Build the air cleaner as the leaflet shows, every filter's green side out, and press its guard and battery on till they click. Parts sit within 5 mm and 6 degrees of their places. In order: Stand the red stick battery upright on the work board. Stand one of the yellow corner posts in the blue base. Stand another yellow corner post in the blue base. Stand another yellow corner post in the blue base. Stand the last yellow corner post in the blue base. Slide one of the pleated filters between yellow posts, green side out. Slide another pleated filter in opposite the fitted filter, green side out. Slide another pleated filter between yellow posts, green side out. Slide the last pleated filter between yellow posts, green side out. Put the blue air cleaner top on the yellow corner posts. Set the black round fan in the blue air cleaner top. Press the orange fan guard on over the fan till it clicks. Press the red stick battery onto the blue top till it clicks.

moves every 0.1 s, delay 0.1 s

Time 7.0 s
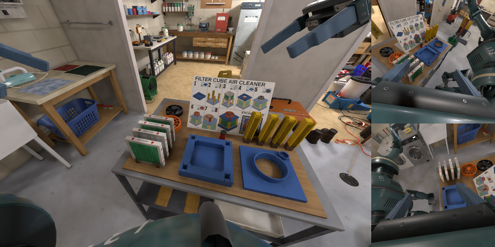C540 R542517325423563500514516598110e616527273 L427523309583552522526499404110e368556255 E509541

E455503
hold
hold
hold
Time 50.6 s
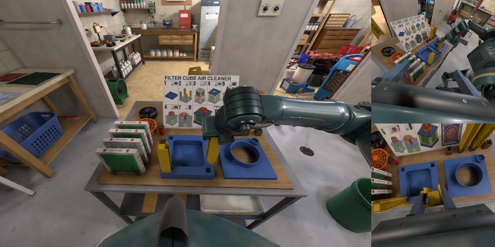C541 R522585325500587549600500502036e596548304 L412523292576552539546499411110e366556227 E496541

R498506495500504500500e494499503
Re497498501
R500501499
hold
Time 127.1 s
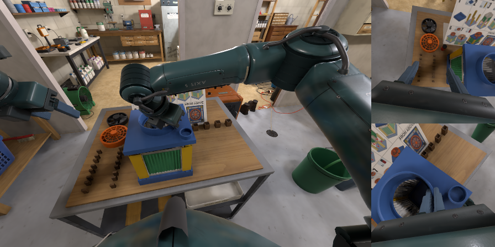C541 R489579334525587542588498452006e550519312 L412558324498584555600498507070e365534241 E496541

R499499500501500501500
hold
hold
hold
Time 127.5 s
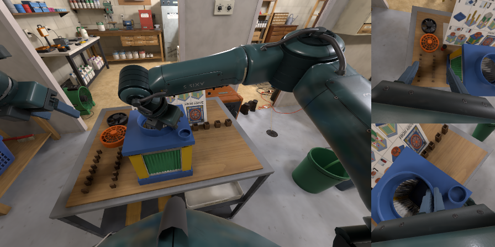C541 R489579334525587543588499452006e550520312 L412558324498584555600498507070e365534241 E496541

R501503501501501501500
R501508502502502502500
R501510502
R501510501
R500509500501500501500
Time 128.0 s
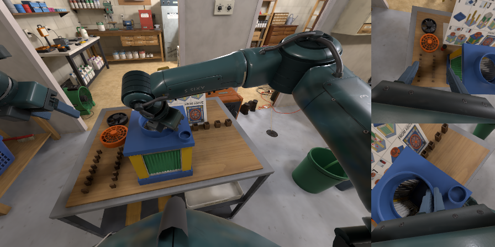C541 R489581335524587543587501450006e550521313 L412558324498584555600498507070e365534241 E496541

R500508500
R501506499
R502505499
R501503499
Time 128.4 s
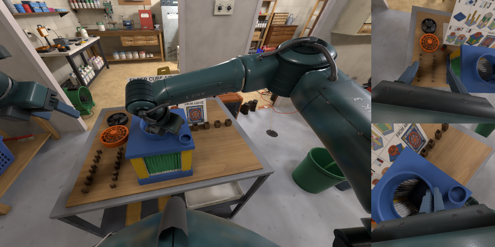C541 R489585335524587544587501450006e550523313 L412558324498584555600498507070e365534241 E496541

hold
R500500500
hold
R500500500500500500520
hold
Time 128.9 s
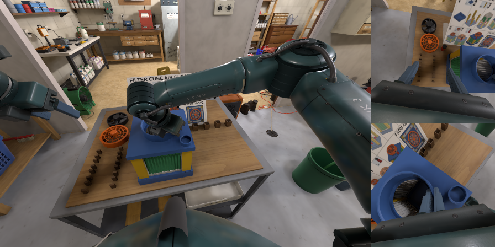C541 R490586335524587544587501450006e550523314 L412558324498584555600498507070e365534241 E496541

hold
hold
hold
hold
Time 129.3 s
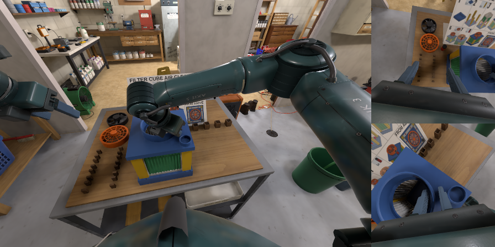C541 R490586335524587544587501450026e550523314 L412558324498584555600498507070e365534241 E496541

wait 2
R500491500
R500481500
R501473500
R503469500500499500500
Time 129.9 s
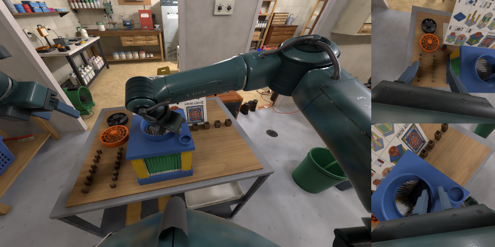C541 R490582335524587544587501450026e551522313 L412558324498584555600498507070e365534241 E496541

R511466500500497500500
R522466500501495499540
R534472500501493499540
R543481500501491500540
